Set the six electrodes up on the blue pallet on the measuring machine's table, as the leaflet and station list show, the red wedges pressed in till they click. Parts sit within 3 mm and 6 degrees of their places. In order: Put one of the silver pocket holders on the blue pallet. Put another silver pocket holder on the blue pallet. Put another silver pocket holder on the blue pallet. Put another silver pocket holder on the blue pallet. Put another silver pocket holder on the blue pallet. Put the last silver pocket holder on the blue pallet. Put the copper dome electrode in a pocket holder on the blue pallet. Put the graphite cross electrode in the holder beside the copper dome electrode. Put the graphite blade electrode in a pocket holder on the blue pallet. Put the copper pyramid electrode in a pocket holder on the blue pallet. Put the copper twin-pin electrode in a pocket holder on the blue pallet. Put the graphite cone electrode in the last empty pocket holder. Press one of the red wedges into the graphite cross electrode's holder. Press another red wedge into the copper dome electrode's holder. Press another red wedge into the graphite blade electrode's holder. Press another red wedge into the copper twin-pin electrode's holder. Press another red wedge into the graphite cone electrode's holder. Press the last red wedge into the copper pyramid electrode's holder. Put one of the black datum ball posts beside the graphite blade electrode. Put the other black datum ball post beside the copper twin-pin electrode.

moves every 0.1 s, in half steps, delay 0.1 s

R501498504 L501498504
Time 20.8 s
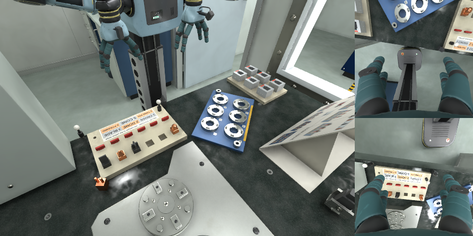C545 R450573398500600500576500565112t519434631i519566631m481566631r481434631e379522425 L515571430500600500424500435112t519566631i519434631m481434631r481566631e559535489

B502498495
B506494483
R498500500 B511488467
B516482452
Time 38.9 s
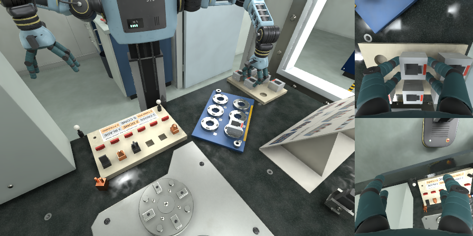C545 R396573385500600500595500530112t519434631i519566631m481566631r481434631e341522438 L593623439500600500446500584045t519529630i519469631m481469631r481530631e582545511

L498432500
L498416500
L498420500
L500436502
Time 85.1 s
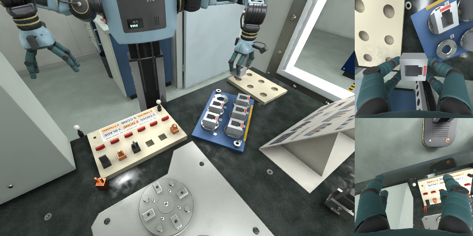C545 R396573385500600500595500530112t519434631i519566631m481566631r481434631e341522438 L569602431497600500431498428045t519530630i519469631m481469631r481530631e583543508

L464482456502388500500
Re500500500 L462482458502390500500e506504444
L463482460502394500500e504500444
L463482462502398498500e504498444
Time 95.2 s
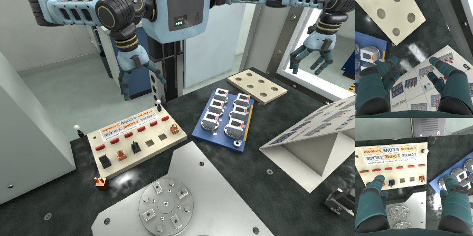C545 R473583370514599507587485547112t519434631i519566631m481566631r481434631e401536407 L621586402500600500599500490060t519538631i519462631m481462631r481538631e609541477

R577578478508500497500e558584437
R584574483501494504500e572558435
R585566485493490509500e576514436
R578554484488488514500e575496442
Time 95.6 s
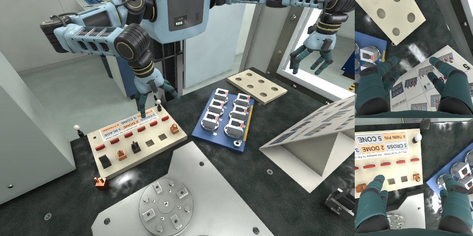C545 R485597365517598513587479544112t519434631i519566631m481566631r481434631e410550396 L621586402501600500599499490060t519538631i519462631m481462631r481538631e609541477

R564542483485488517500e576484448
R550530481483490519500e570482457
R533520480483492517500e557478468
R522512484484494513500e541482479
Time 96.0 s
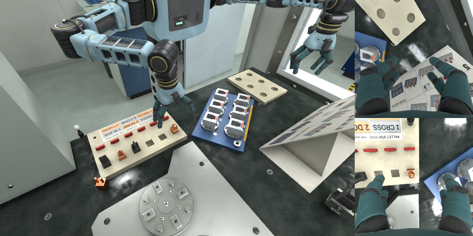C545 R497606362506600507585491552112t519434631i519566631m481566631r481434631e423548387 L621586402501600500599499490060t519538631i519462631m481462631r481538631e609541477

R510504490489496508500e526488487
hold
R500500500
hold
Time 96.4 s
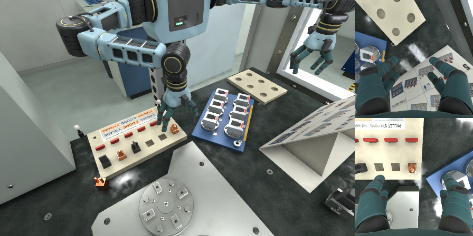C545 R500608359500600501584500554112t519434631i519566631m481566631r481434631e428546384 L621586402500600500599500490060t519538631i519462631m481462631r481538631e609541477

hold
R500498502
hold
hold
R501496504
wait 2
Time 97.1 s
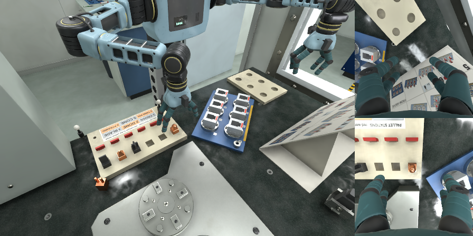C545 R500608359500600500584500554112t519434631i519566631m481566631r481434631e428546384 L621586402500600500599500490060t519538631i519462631m481462631r481538631e609541477

R499498504
hold
hold
R500500502t500501500i500499500m500499500r500501500
R500514502t500512500i500488500m500488500r500512500
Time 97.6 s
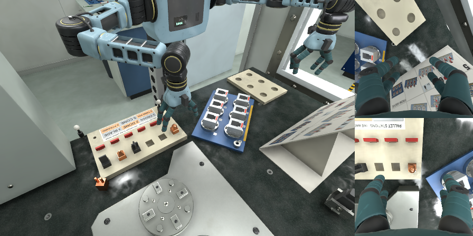C545 R500608359500600500584500554112t519434631i519566631m481566631r481434631e428546384 L621586402500600500599500490060t519538631i519462631m481462631r481538631e609541477

R500528502
R498536502t500511500i500489500m500489500r500511500
R498536502498500498500t500511499i500490499m500490499r500510499
R499526504t500511500i500489500m500489500r500511500
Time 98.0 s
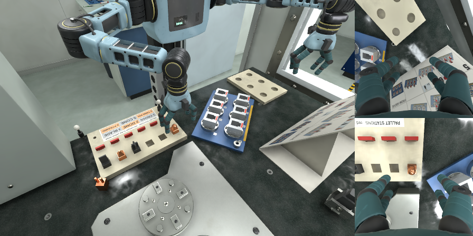C545 R500612359500600500584500555090t519447631i519554632m481554632r481446632e428547384 L621586402500600500599500490060t519538631i519462631m481462631r481538631e609541477

R499514504t500511500i500489500m500489500r500511500
Rt500512500i500488500m500488500r500511500
R500500502t500512500i500489500m500489500r500511500
Rt500512500i500489500m500489500r500511500
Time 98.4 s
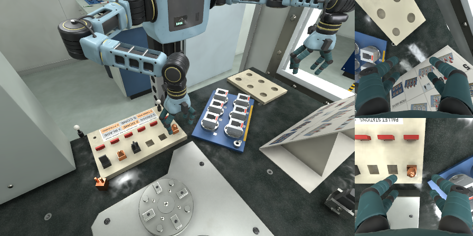C545 R500615359500600500584500555063t519462631i519541631m481541631r481459631e428548384 L621586402500600500599500490060t519538631i519462631m481462631r481538631e609541477

Rt500511500i500488500m500488500r500512500
Rt500505500i500489500m500489500r500511500
Rt500504500i500495500m500495500r500505500
Ri500498499m500498499r500502499
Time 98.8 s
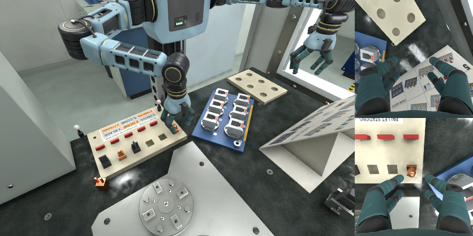C545 R500615359501600500584500554039t519473631i519528632m481528632r481471632e428548384 L621586402500600500599500490060t519538631i519462631m481462631r481538631e609541477

R498500502500502500500t500507499i500491498m500491498r500508498
R494510501500508500500t500501500i500498500m500498500r500502500
R489524498500514500500t500499500
R489536498500512500500
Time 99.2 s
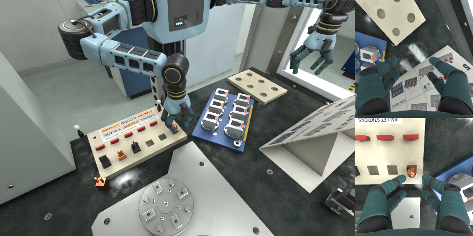C545 R500616359501600500585500552031t519477631i519524631m481524631r481476631e428548384 L621586402500600500599500490060t519538631i519462631m481462631r481538631e609541477

R494542499
R498542502500502500500
R500534502
R499520504
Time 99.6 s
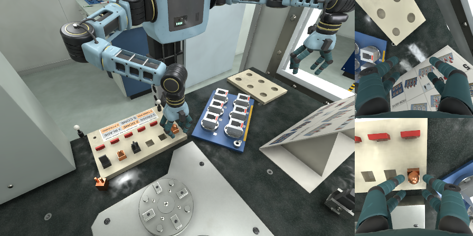C545 R499624359500600500587500549034t519474631i519525631m481525631r481474631e428550384 L621586402500600500599500490060t519538631i519462631m481462631r481538631e609541477

hold
R498500502
Rt500507500i500492500m500492500r500508500
Rt500512500i500487500m500487500r500513500
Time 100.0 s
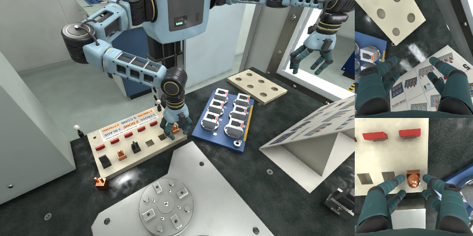C545 R499625359500600500587500549034t519475631i519525631m481525631r481475631e428551384 L621586402500600500599500490060t519538631i519462631m481462631r481538631e609541477

Rt500512500
Rt500504499i500494498m500494498r500506498
Rt500511495i500482492m500486493r500514493
Rt500518490i500471484m500477486r500523486
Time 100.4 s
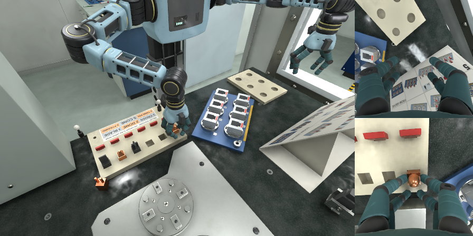C545 R499625359500600500587500549021t519482632i519519632m481513631r481486631e428551384 L621586402500600500599500490060t519538631i519462631m481462631r481538631e609541477

Rt500520490i500469483m500476486r500524486
Rt500522490i500467482m500481489r500519489
Rr500518490
Rt500521491
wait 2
R500462502
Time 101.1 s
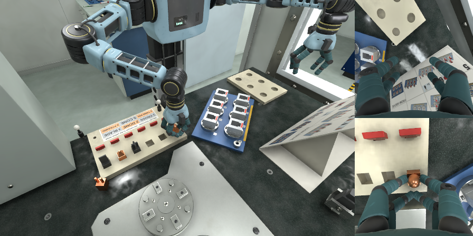C545 R499626358500600500587500549018t519483630i519517631m481505626r481495627e428551384 L621586402500600500599500490060t519538631i519462631m481462631r481538631e609541477

R501422504
R505380507500498500500
R517362515500494500500e505460495
R551374538500478500500e535464482
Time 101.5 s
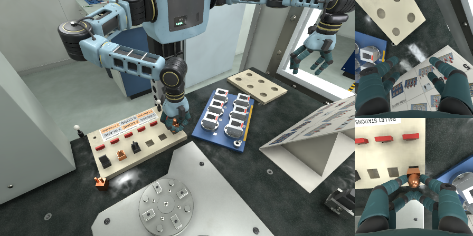C545 R499615359501600500587500549018t519483630i519517631m481505627r481495627e427548385 L621586402500600500599500490060t519538631i519462631m481462631r481538631e609541477

R589402566500462502500e570468473
R625442590500448502500
R644476603500440502500
R653512609502436500500
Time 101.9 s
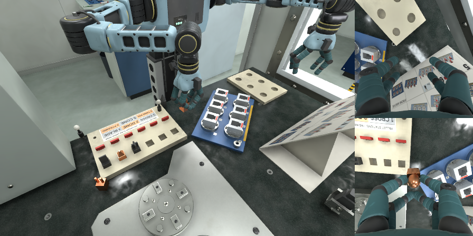C545 R512597368500600499577500564018t519483630i519517631m481505627r481494627e436543381 L621586402501600500599499490060t519538631i519462631m481462631r481538631e609541477

R647540608502436500500
R619558591502446498500
R585562566500460498500
R545544539500478498500
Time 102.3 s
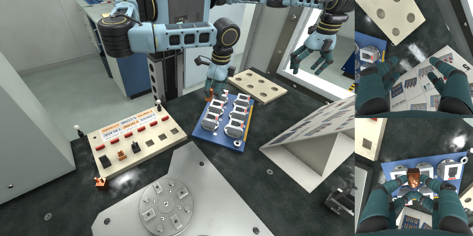C545 R537602385499600500548500588018t519483630i519517631m481505627r481495627e461545379 L621586402500600500599500490060t519538631i519462631m481462631r481538631e609541477

R519522517
hold
hold
R498498502
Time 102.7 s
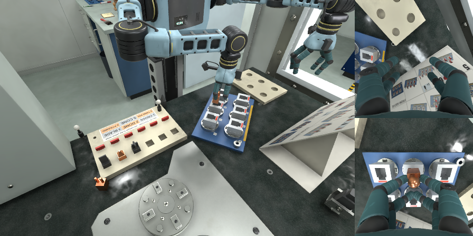C545 R544608390500600500539500592018t519483630i519517631m481505627r481495627e468548380 L621586402500600500599500490060t519538631i519462631m481462631r481538631e609541478

hold
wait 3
R496498501
hold
hold
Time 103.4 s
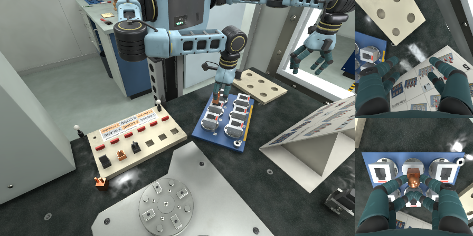C545 R544608390500600500539500592018t519483630i519517631m481505627r481495627e468548380 L621586402500600500599500490060t519538631i519462631m481462631r481538631e609541477

hold
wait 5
R502504498506504511500
R505510493512510522500
R509514492513508528500
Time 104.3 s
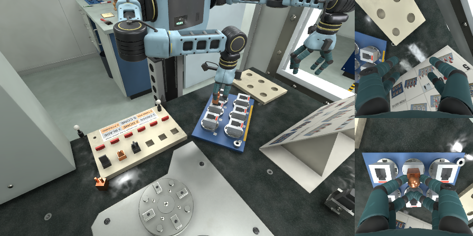C545 R543609390499600501540500592018t519483630i519517631m481505627r481495627e468548380 L621586402500600500599500490060t519538631i519462631m481462631r481538631e609541477

R511514496510504525500
R510508498504502511500
R508502499500502498500
R498500500493500485500
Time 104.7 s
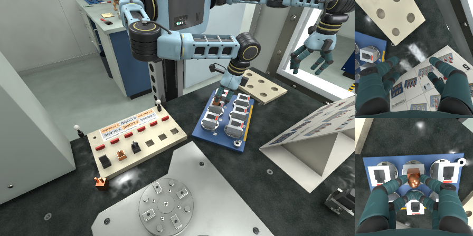C545 R545611389484598508543499590018t519483630i519517631m481505627r481495627e477550382 L621586402500600500599500490060t519538631i519462631m481462631r481538631e609541477

R490498504490500479500
R487500504490500477500e455496488
R487500506490500479500e457494489
R491500506493500485500
